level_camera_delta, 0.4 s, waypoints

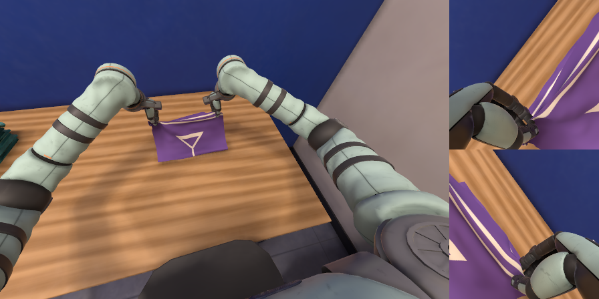R -14 393 454, 4 99 -10, -40 11 91, 0, tips 13 36 102, 18 48 105, 3 48 104. L -227 391 400, 1 99 -11, 9 -11 -99, 0, tips 15 -37 103, 17 -49 105, 3 -48 105. Base. Head -15 45. Camera 1340, 3 80 60, 100 -4 0

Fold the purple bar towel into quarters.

R490534543500503499500t502514494i500488496m500497498 L488533543500497500500t500486494i500511496m501505497 B500500500 E501500
